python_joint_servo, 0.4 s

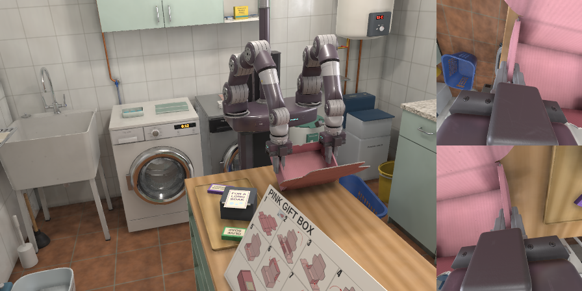R joints -9 28 25 97 0 29 9, 445 -126 86, 1 0 -100, 1 -100 0, 13. L joints -12 26 29 93 0 32 13, 443 105 91, -1 0 -100, 1 -100 0, 13. Torso joints 759. Base. Camera 1630 -613 746, -90 19 -39, 23 97 -6
right.servo_j([-0.165, 0.491, 0.444, 1.692, -0.007, 0.504, 0.158])
right.gripper.move(0.013)
left.servo_j([-0.218, 0.461, 0.499, 1.627, -0.002, 0.564, 0.233])
left.gripper.move(0.013)
torso.move(0.759)
base.move(0.000, 0.000, 0.000)

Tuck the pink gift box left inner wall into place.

right.servo_j([-0.167, 0.492, 0.464, 1.709, -0.004, 0.469, 0.158])
right.gripper.move(0.010)
left.servo_j([-0.224, 0.466, 0.521, 1.641, -0.012, 0.520, 0.247])
left.gripper.move(0.010)
